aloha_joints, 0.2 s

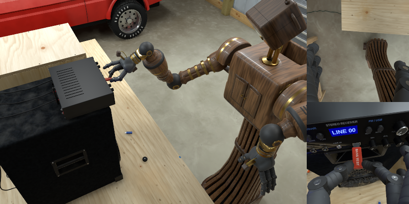R joints 51 22 101 16 -96 96, 729 -379 1417, 83 -10 -55, -11 -99 1, 11, tips 0 -15 144, 23 78 145, 0 13 145, -23 79 145. L joints -6 144 118 -42 62 -72, 435 370 1354, 0 0 -100, 0 -100 0, 126, tips 0 76 145, 23 -74 147, 0 -74 147, -23 -74 147. Torso joints 930. Camera 1037 694 2270, -33 -65 -68, -89 46 -1
[-0.106, 2.511, 2.058, -0.727, 1.081, -1.252, 1.00, 0.000, 0.076, 0.145, 0.023, -0.074, 0.147, 0.000, -0.074, 0.147, -0.023, -0.074, 0.147, 0.894, 0.378, 1.769, 0.276, -1.675, 1.684, 0.09, 0.000, -0.015, 0.144, 0.023, 0.078, 0.145, 0.000, 0.013, 0.145, -0.023, 0.079, 0.145, 0.930]

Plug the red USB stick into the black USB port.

[-0.113, 2.516, 2.053, -0.722, 1.079, -1.257, 1.00, 0.000, 0.076, 0.145, 0.023, -0.074, 0.147, 0.000, -0.074, 0.147, -0.023, -0.074, 0.147, 0.965, 0.380, 1.683, 0.319, -1.738, 1.629, 0.00, 0.000, 0.011, 0.129, 0.023, 0.078, 0.145, 0.000, -0.026, 0.120, -0.023, 0.080, 0.145, 0.930]
